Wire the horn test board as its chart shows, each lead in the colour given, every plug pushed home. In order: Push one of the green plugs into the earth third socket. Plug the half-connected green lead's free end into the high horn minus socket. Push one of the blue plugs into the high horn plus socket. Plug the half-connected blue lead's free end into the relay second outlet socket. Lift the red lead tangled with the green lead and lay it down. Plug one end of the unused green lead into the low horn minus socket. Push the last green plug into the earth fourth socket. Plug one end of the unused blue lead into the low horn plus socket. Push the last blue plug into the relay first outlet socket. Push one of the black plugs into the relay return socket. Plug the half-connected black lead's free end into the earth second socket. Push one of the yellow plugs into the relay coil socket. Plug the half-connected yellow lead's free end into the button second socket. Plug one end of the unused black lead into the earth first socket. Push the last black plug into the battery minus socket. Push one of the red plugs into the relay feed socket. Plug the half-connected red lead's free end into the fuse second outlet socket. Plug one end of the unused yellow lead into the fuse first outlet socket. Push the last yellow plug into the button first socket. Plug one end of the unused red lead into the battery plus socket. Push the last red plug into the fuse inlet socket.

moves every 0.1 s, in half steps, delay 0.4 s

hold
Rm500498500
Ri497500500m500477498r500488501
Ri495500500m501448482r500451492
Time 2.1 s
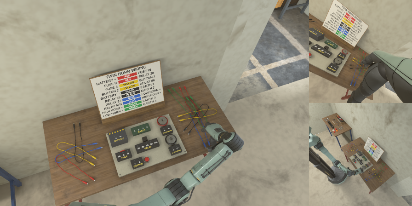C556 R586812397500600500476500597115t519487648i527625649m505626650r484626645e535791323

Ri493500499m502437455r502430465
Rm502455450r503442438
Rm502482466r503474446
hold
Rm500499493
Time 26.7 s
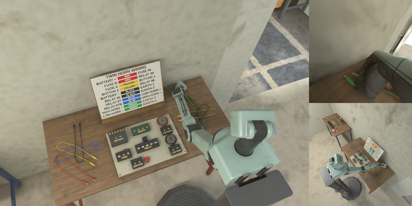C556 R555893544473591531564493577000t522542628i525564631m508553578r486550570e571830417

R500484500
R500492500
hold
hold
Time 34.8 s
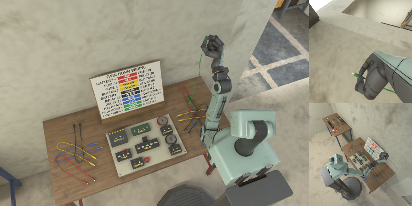C556 R574719495425462554562489577000t522542629i525564631m508554575r486552567e593831416

hold
hold
hold
hold
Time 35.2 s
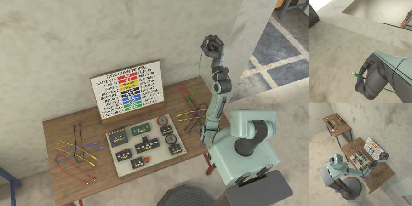C556 R574719495425462554562489577000t522542629i525564631m508554575r486552567e593831416

R497502504499498498500
R493506508499496498500
R489514513499494498500
R482522518499492498500
R477526525500488496500
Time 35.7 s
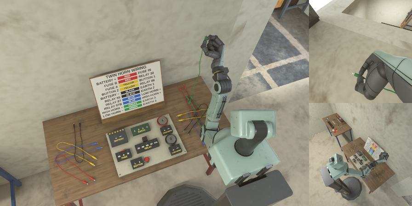C556 R574720495425462554562488578000t522542629i525564631m508554575r486552567e593831417

R474530529500486496500
R474532529498486496500i501494497
R474530529498486496500i501495497
R474530529500486496500
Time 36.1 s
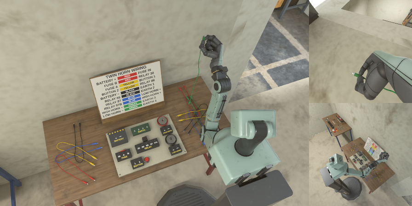C556 R571723498422463550558488581000t522542629i525564631m508554575r486552567e593832415

R474532529500486496500
R475532526500486496500
R476532524500486496500
R477532512499486494500
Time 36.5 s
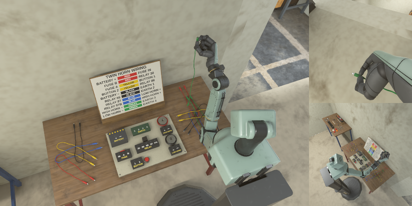C556 R565730504416466542548487587000t522542629i525564632m508554575r486552567e592833414

R477534499499486494500
R481538481498486492500
R483540464497484490500
R485540454499482489500i501494497
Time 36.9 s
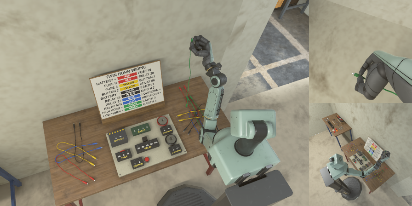C556 R559737509410469532538485591000t522542629i525564631m508554575r486552567e592833414

R485542449498482488500t500506497i501493496
R485546445498482483500t501507497
R482550439500480478500t501508496i502492495
R482554435500480473500t501509496i502491494
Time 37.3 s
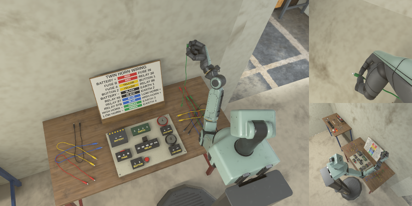C556 R555746504406475522526484595000t522542629i525564631m508554575r486552567e592837409

R482558430501480468500t501510496i502490494
R480560427502478465500
R478562428503478462500
R478564428505480461500t501510495
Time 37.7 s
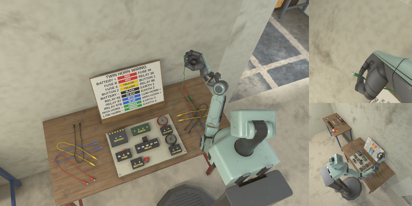C556 R551757490401488509511483598000t522542629i525564631m508554575r486552567e594841402

R478564431505480461500
R475568439506484459500
R471576448508486455500
R464584458508490451500
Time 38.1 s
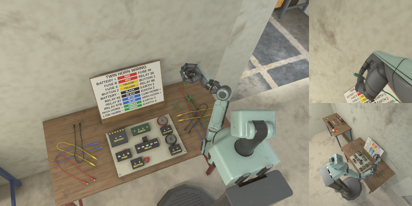C556 R546772474401514495492480598000t522542629i525564632m508554575r486552567e595843397

R462588466509494448500
R459590469510496445500
R458592472510496445500
R458592475512496444500
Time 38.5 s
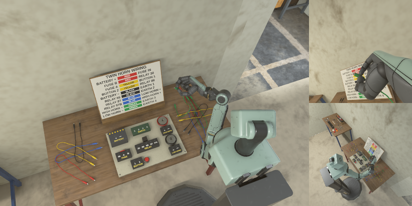C556 R541789461411544486476480595000t522542629i525564632m508554575r486552567e591845394

R458592475513494446500
R458588475514494448500
R461582477515496451500
R460574484515498454500
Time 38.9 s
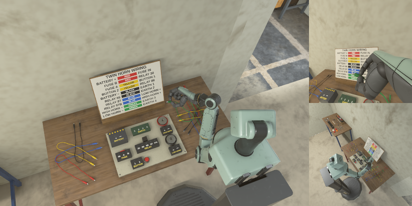C556 R533811454436576489466485593000t522542629i525564632m508554575r486552567e583848388

R458568493515498456500
R456562498516498458500
R452558507516500458500
R448556513516502458500
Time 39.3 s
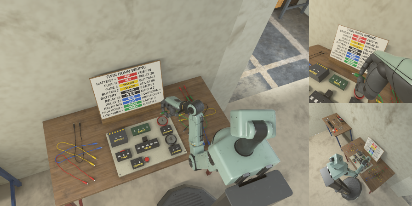C556 R526831449470595496457490590000t522542629i525564632m508554575r486552567e574851378

R442556519519502454500
R437560521522502450500
R434560521522500450500
R439556521519500454500
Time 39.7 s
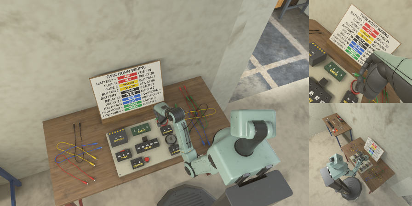C556 R517845450502600507454494589000t522542629i525564632m508554575r486552567e568851373

R445554520519500459500
R450554517517500464500
R460552514512498471500
R476548510509498482500
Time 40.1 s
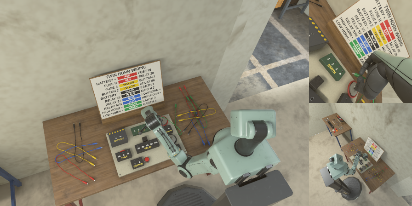C556 R505857455538590522453499588000t522542629i525564632m508554575r486552567e557849373

R488542506505500493500
R497534504502500499500t501509496
R501526502t501508496i502491494
R503518501t501505498i501494497
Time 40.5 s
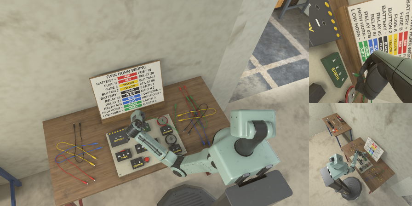C556 R496868458560574531453502588000t522542629i525564632m508554575r486552567e549846373

R501510502t501504498i501495497
R500504500
hold
hold
